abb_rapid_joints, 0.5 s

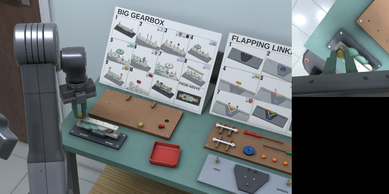R joints -28 33 91 0 56 163, 501 161 83, 0 0 -100, 71 -70 0, 17. Torso joints 380. Base. Camera -545 -489 1195, 71 28 -65, 38 -92 2
MoveAbsJ [-28.1,33.0,90.8,-0.1,56.0,162.6], vmax, fine, tool0;
g_MoveTo 17.1;
Set_torso [380.5];
Set_base [0.0,0.0,0.0];

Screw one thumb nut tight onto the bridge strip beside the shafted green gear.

MoveAbsJ [-28.1,32.9,90.9,-0.2,56.1,164.5], vmax, fine, tool0;
g_MoveTo 31.9;
Set_base [0.0,-0.1,0.0];
